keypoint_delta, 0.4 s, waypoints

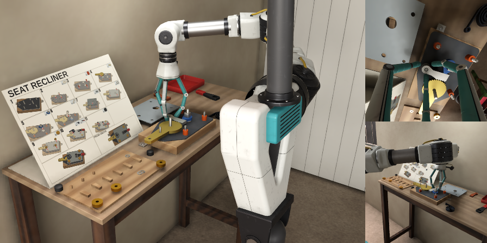R -41 659 1391, 2 100 -5, 71 -5 -70, 36, tips 0 -24 199, 21 12 199, -22 13 200. Base. Camera 708, 0 44 90, 100 -1 0

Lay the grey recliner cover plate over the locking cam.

R500461501503501496497501502t500499500i500501500m500500500 B500500500
